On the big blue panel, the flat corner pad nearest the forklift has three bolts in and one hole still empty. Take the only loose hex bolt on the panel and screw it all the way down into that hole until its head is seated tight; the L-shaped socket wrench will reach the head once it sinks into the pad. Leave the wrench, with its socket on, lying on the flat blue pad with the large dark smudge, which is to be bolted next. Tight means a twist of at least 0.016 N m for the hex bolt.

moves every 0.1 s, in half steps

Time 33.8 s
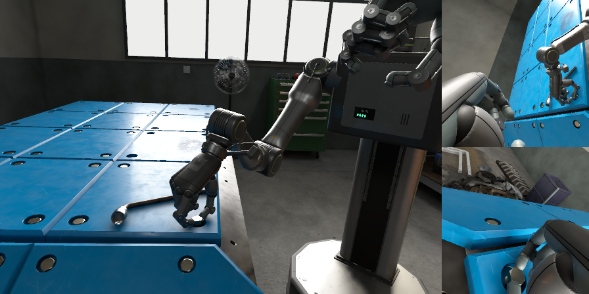C517 R489594398500600499431499427008t521537627i521574629m508552578r489548571l475548564e541581484 L548505343447584488558526423019t520470628i520418630m507448588r488452578l474453571e638521362

R503498503500536500500m500501497r499501497
R503498503501554498500
R503500503501568498500m500501498r499501498l500501499
R503500503502572501500
R503500503502574501500
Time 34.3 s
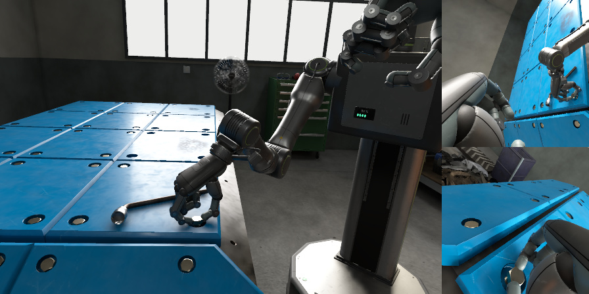C517 R489594398500600499407500463009t521537628i521574629m508553575r488549567l474549561e546580478 L548505343447584488559526423019t520470628i520418630m507448588r488452578l474453571e638521362

R503500503502574501500r500502499l500501499
R503500503500566500500
R503500503502554501500
R503500503502536501500
hold
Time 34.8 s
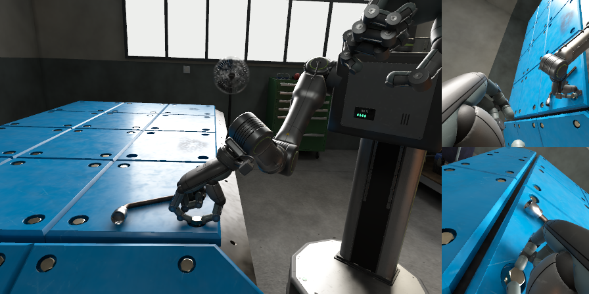C517 R489594398500600500400500502009t521537628i521574629m508553575r488551566l474550560e551574470 L548505343447584488559526423019t520470628i520418630m507448588r488452578l474453571e638521362

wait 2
Ri501493497
Rt500503499i501497499
Rt500499500i500499500
Ri500501500
Rt500499500
Rt500499500i500501500
Rt500498500i500502500
Rt500497500i500503500
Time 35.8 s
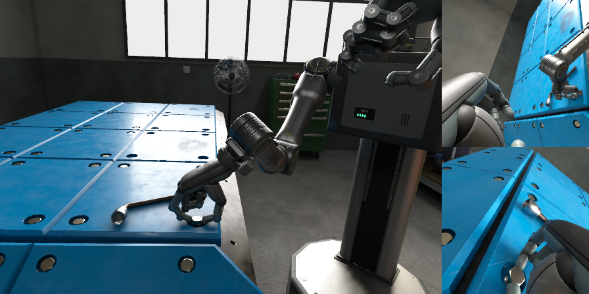C517 R490594398500600500400500505012t521535628i521576629m508553575r488551566l474550560e551574470 L548505343447584488559526423019t520470628i520418630m507448588r488452578l474453571e638521362

Ri499503500
Rt500498500
hold
R501484504
R499460504
R492442506499488502500i500500501m500499502r500499502l500499502
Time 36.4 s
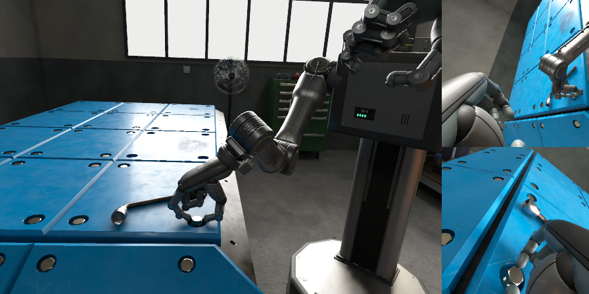C517 R490592399500600500400500505016t521532627i520579629m508553575r488551566l474550560e550573469 L548505343447584488559526423019t520470628i520418630m507448588r488452578l474453571e638521362

R482438511501468504500t500501501m500499507r500497504
R474454519504444507500r500498507l501498506
R464474525505428510500m500500507r500499505l502497505
R461488526505420510500t499500500m500500507l501498506
R459494528505418510500r500500502l500499505
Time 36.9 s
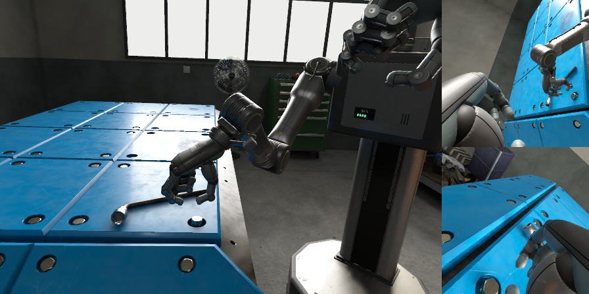C517 R485583401495600502404496472015t521533628i521579630m508552583r488548573l475547566e543575476 L548505343447584488558526423019t520470628i520418630m507448588r488452578l474453571e638521362

R458494529505418510500r500500502
R458496529505418512500m500500501r500500502
R456498529503416511500r500500502l501500501
R456498529504416509500m500500501r500500503
R456498529504416509500
